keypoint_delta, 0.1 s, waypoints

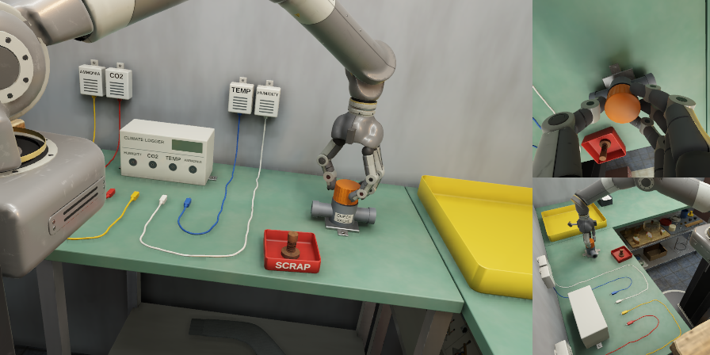R 232 407 933, 0 100 0, 90 0 -45, 51, tips 0 -36 175, 30 22 176, 0 39 178, -30 24 177. Base. Camera 507, 4 40 92, 99 -10 0

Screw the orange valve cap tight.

R503499497550500526447502477t500527491i500494498m500481496r500490497 B500500500
